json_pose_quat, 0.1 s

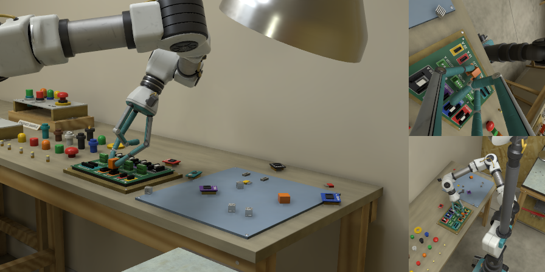R 386 -175 52, -53 9 -84, -42 83 36, 36, tips 0 -13 199, -38 -22 123, -14 9 202. Base. Camera -448 -1244 418, 72 66 -22, 67 -74 2
{"arm": {"position": [0.386, -0.175, 0.052], "rotation": [0.252, 0.261, -0.924, -0.122], "gripper": 0.036, "thumb": [0.000, -0.013, 0.199], "index": [-0.038, -0.022, 0.123], "middle": [-0.014, 0.009, 0.202]}, "base": [0.000, 0.000, 0.000]}

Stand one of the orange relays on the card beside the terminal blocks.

{"arm": {"position": [0.385, -0.175, 0.050], "gripper": 0.021, "thumb": [0.000, -0.007, 0.197], "middle": [-0.006, -0.001, 0.199]}}
